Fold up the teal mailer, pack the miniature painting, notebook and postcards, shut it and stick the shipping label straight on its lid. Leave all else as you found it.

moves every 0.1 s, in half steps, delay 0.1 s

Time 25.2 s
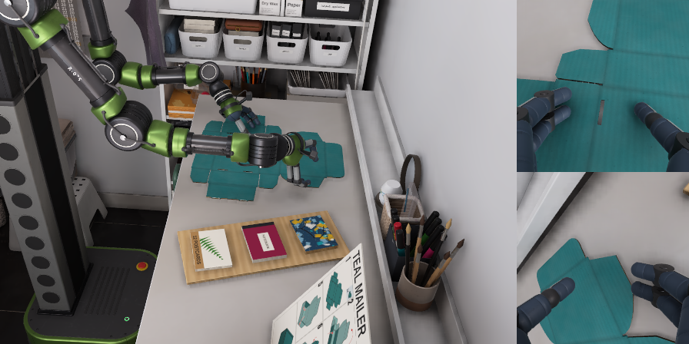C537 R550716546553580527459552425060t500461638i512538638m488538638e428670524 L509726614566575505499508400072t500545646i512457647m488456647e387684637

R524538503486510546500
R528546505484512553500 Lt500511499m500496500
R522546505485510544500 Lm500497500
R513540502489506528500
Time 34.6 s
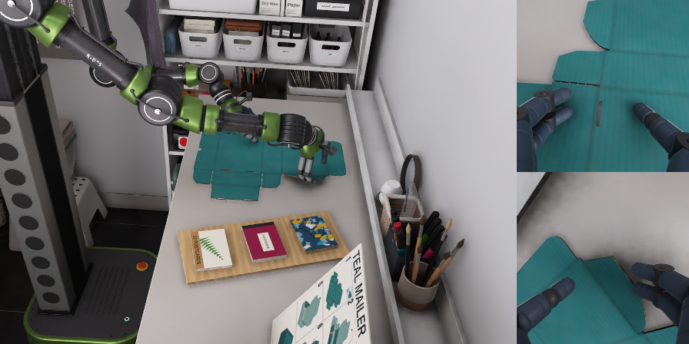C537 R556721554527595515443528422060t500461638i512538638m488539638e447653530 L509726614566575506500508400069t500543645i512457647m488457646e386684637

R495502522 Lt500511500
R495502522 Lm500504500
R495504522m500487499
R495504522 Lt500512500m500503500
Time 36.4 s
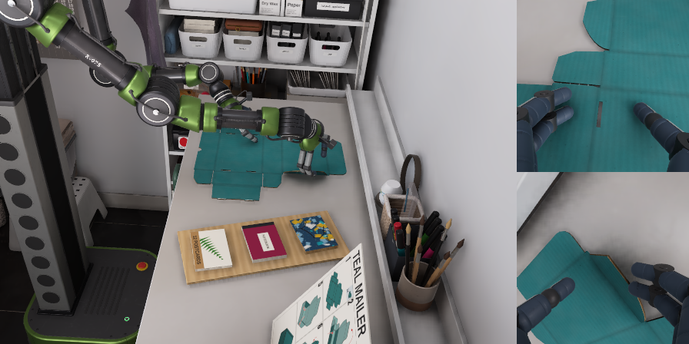C537 R556717557528595516444530422058t500461638i512538638m488534639e446655530 L509726615566575506500508400070t500544645i512457647m488459646e386684637

R494486484505500490500m500496499 Lt500515500m500494501
R493490480507498486500m500498499
R492498475507496481500m500500498 Lm500492501
R492504472510494475500m500501498 Lm500492501
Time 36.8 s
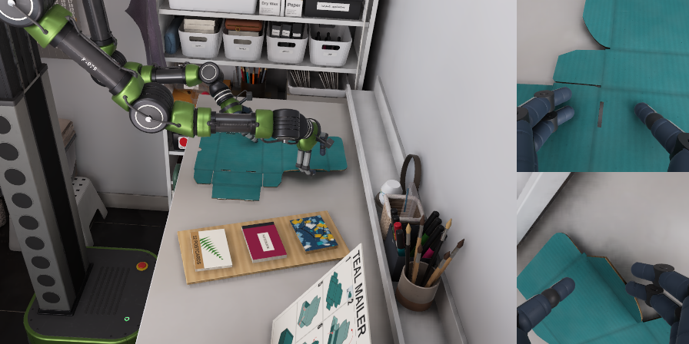C537 R555715554534592519447535423057t500461638i512538638m488532640e441660529 L509726615566575506500508400070t500545645i512457647m488460646e386684637

R491508471511494472500m500503499 Lm500492501
R490512469511492472500m500505500 Lm500492501
R491512471509494474500m500505500 Lm500491501
R493510480
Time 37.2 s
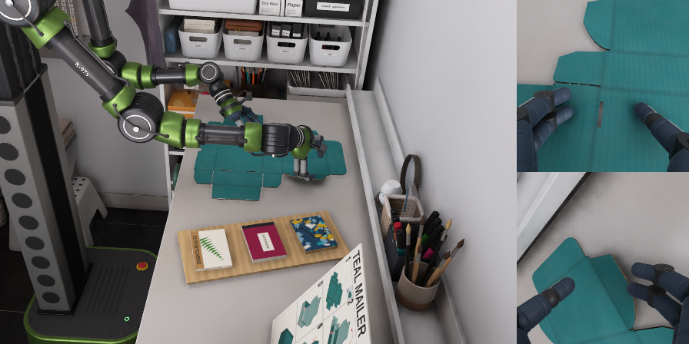C537 R553715550546585525456547423058t500461638i512538638m488534638e434665525 L509726615566574506500508400071t500545645i512457647m488458647e387684637

R497506490503498492500
Lm500493500
hold
hold
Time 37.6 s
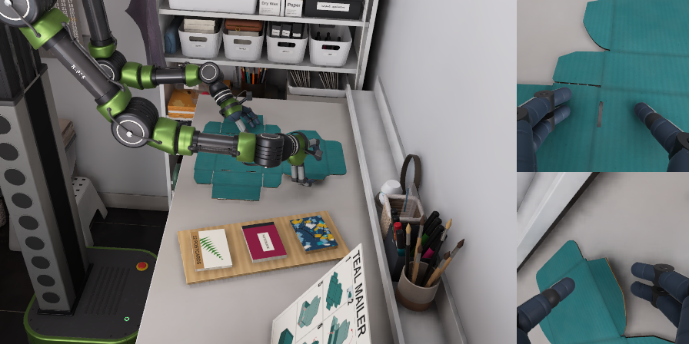C537 R552716547552580529461552424060t500461638i512538638m488537638e432667524 L509726615566574506500508400072t500545646i512457647m488454647e387684637

R501524510509484498500 Lm500497500
R503542521517470496500
R502544533522468495500 Lm500498499
R502528540519476494500 Lm500499499
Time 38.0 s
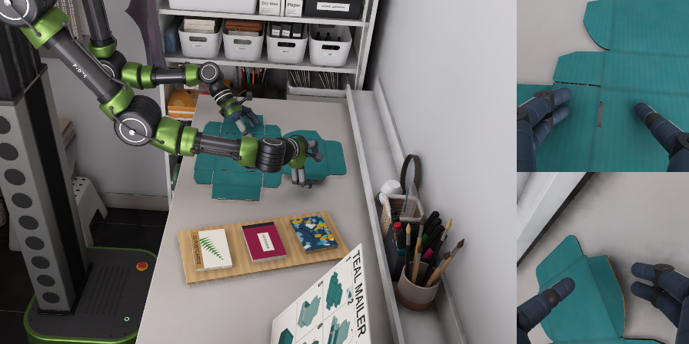C537 R552719549551579536468556423060t500461638i512538638m488537638e436664523 L509726615567574506499508400073t500545646i512457647m488453647e387684637

R501512547513486497500 Lt500515499
R499500551509490498500 Lm500501500
R492482546505486493500
R484466537500480487500 L495530497m500502501
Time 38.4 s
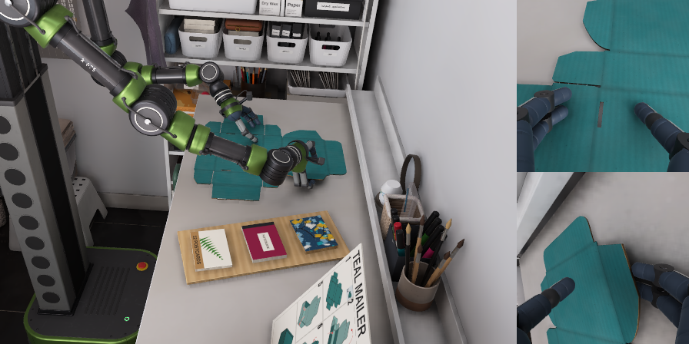C537 R553723557548573548478563426060t500461638i512538638m488537638e444656523 L509726615567575505499507400074t500545645i512457647m488453646e386684637

R476448528493472482500 Lm500502501
R470436520489470481500 Lm500503501
R460426515486468478500m500498500
R449422512485468476500 Lm500504501
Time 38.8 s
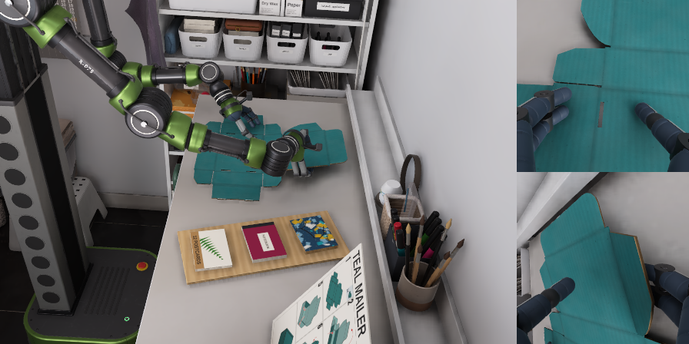C537 R549715563547570553495562422062t500461638i512539639m488541639e440660524 L509726615566575506500508400074t500546645i512457647m488453646e387684637

R437418509484470472500m500496500 Lt500514500
R426418508486472468500i500498500m500494500 Lm500505500
R411430507489478462500 Lt500513500
R400444506491484458500m500492499 Lm500505500
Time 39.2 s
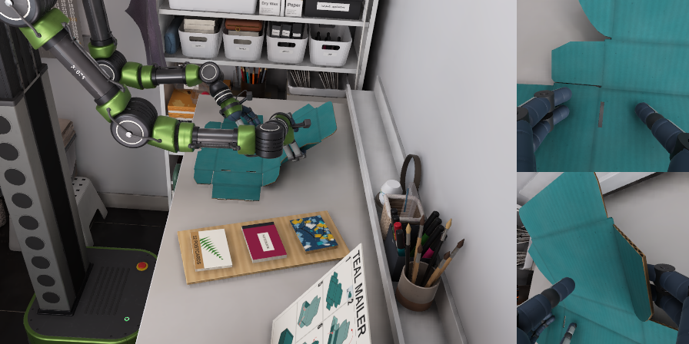C537 R539701565549568555519553417063t500461638i512539639m488543639e429669524 L509726615566575506500508400074t500546645i512457647m488454647e386684637

R392458506494488456500m500491499 Lm500506500
R386468505495490457500m500490498 Lt500512500
R383480505497494463500i500501500m500489498 Lm500507500
R396490504498496470500i500501500m500488498
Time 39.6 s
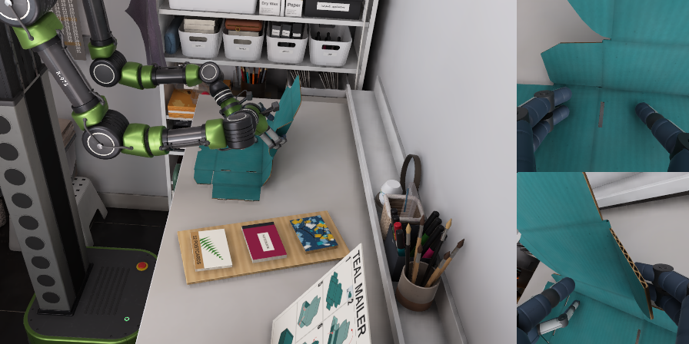C537 R521693566561557556538541417062t500461638i512537639m488542639e409679525 L509726615567574506500508400074t500546645i512457647m488454646e387684637

R460500502501498492500 Lm500507500
R537504500502498512500m500489498 Lm500507500
R592508497502500527500 Lt500511500m500507500
R614514498503500534500m500491499
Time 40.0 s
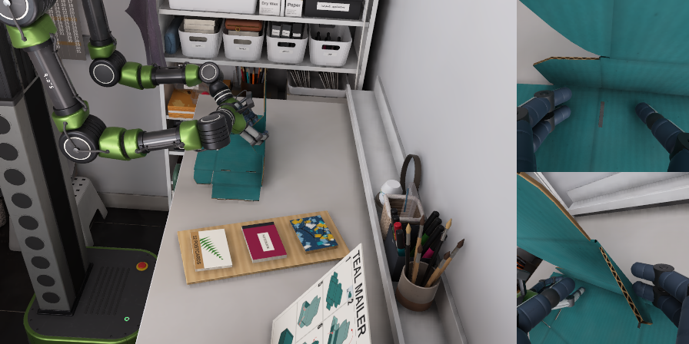C537 R512691566565551556542537417060t500461638i512538639m488538638e399682526 L509726615567574506500508400073t500546646i512457647m488456646e387684637

R612528499504504539500
R608540497507508539500m500495500 Lt500511500
R603550494507512539500m500498500
R594552493506514537500m500500501 Lt500510500
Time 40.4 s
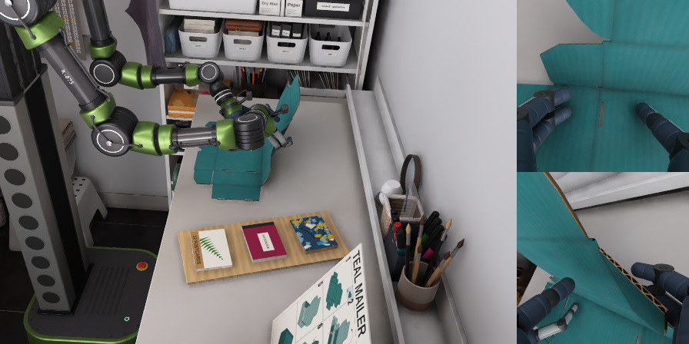C537 R530696566553562557533547418057t500461638i512538639m488532638e421674525 L509726615567574506500508400073t500546646i512457647m488456646e386684637

R567538495505512527500m500502501
Rm500503501 Lm500506501
Rm500503500 Lt500509500
R503502497m500503500
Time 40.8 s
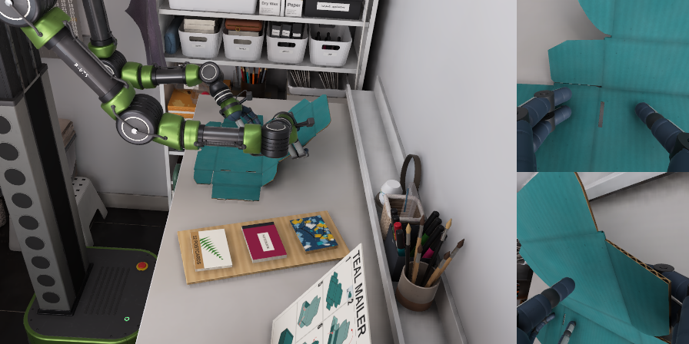C537 R542703565545569556519554418057t500461638i512538639m488533639e435664524 L509726615566575506500508400073t500546646i512457647m488456646e386684637

Rm500503500
Rm500503500
hold
Lt500508500
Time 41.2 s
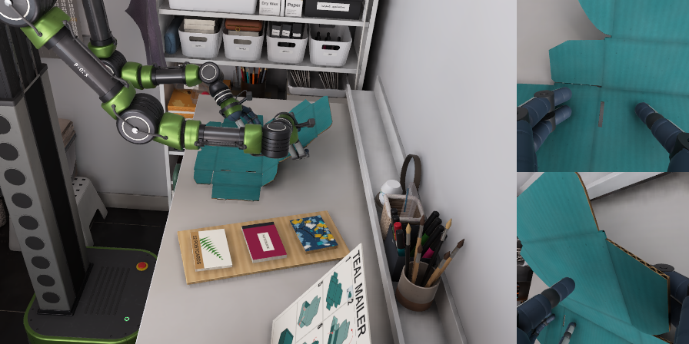C537 R543703565545569556518554418059t500461638i512538639m488537639e435664524 L509726615567574506500508400073t500546646i512457647m488456647e386684637

hold
R503502497 Lm500505500
hold
Lt500508500
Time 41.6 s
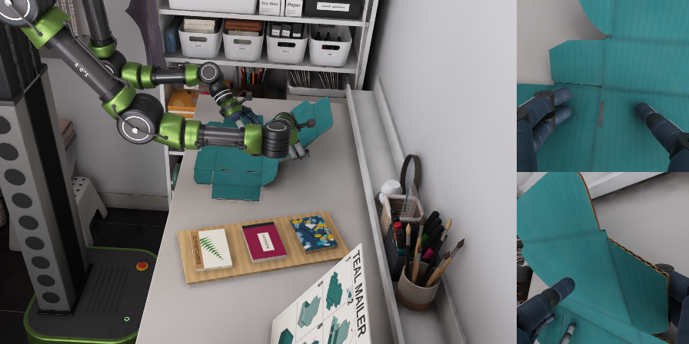C537 R543703565546569556518554418060t500461638i512538639m488538639e435664524 L509726615566574506500508400073t500546645i512457647m488456647e386684637

hold
Lt500508500
hold
R500504500 L489514496t500497494i500504493m500506493
R499508498496502498500 L479482497t500495493
R496512498495502497500 L461456491499496508500t500493493i500504493m500505493
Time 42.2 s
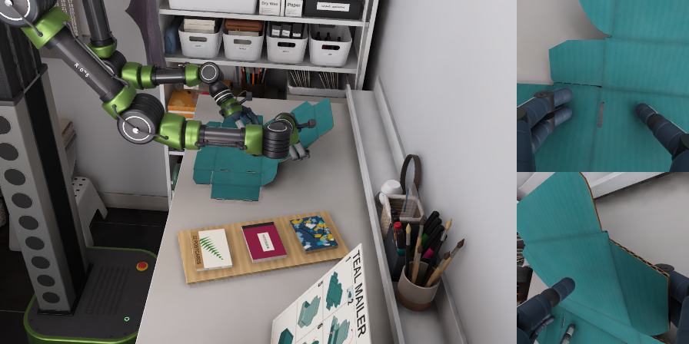C537 R543703564546569556518554418060t500461638i512538639m488538639e436664524 L508726614566575506500508400068t500545642i512460643m488460643e386684637

R489510499493504495500 L443436483488486513500t500489498i500505499m500505499
R486510499 L420444468473472523500t500483496i500512498m500511498
R486512499496504495500 L404460455459462532500t500501499i500499499m500499499
R489514499496504495500 L395472448452456539500i500496499
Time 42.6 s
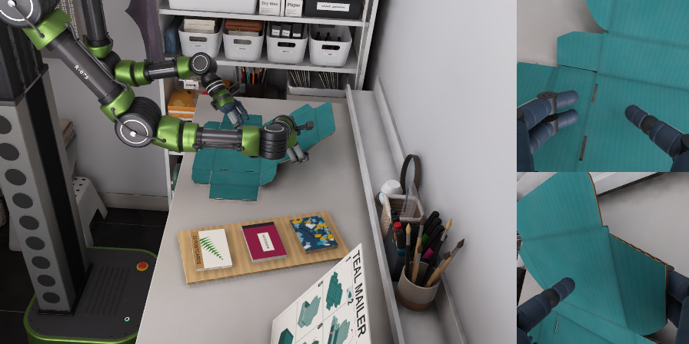C537 R542706564548570553518551416060t500461638i512538639m488538639e433667524 L498717611557582505509499400045t500530637i512468639m488468639e381684638

R492516499493504495500 L394480443447454540500t500509501
R493516498493504495500 L394482443447452540500m500497500
R493516498493504495500 L392482445447450540500
R492514499 L395492448449456536500
